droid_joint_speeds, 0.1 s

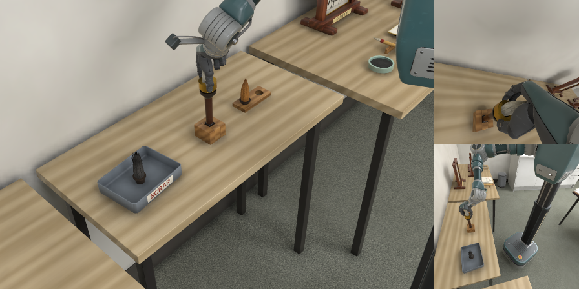R joints 74 43 -110 98 -139 84 -50, 530 -228 175, 0 1 -100, 51 -86 -1, 38, tips 15 21 124, 24 73 125, 6 75 125, -10 40 58, -21 40 53. Torso joints 841. Base. Camera 129 788 892, 27 -71 -65, -94 -33 -3

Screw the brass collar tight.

[-0.21, -0.39, 0.46, -0.74, 0.78, 0.76, 1.13, 0.76, -0.001, -0.010, 0.010, 0.000, 0.000, 0.000, 0.000, 0.000, 0.000, 0.000, 0.000, 0.000, 0.000, 0.000, 0.000, 0.000, 0.000, 0.000, 0.00]
